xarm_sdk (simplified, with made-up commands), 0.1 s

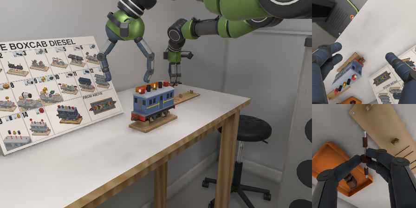R 515 -297 60, -2 0 -100, -77 63 1, 7, tips 0 -13 145, 12 11 147, -12 10 147. L 304 211 202, -2 -2 -100, 79 61 -3, 79, tips 0 49 145, 12 -47 147, -12 -47 146. Base. Camera -166 697 351, 58 -75 -31, -79 -62 2
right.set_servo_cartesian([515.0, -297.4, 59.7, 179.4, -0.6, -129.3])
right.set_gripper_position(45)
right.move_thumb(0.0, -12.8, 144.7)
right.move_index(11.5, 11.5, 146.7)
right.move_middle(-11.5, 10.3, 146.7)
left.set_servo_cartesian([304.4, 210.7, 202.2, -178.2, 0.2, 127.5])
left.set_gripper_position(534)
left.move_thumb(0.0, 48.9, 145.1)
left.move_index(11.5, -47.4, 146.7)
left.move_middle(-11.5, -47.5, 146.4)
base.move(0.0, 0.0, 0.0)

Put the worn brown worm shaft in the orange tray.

right.set_servo_cartesian([583.5, -312.3, 61.9, 179.9, -0.6, -125.5])
right.set_gripper_position(0)
right.move_thumb(0.0, -0.3, 139.3)
right.move_index(11.5, 2.1, 142.6)
right.move_middle(-11.5, -0.1, 142.4)
left.set_servo_cartesian([304.3, 210.8, 202.1, -178.2, 0.2, 127.5])
left.set_gripper_position(537)
left.move_thumb(0.0, 49.3, 145.2)
left.move_index(11.5, -48.4, 146.6)
left.move_middle(-11.5, -48.4, 146.4)
